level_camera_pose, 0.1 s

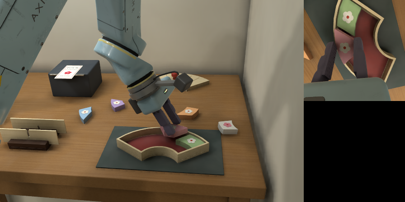R 20 354 537, 47 87 -18, -36 0 -93, 31. Camera 403, -2 47 88, 100 5 0
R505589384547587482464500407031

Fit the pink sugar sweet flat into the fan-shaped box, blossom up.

R505590384547587482464500407028
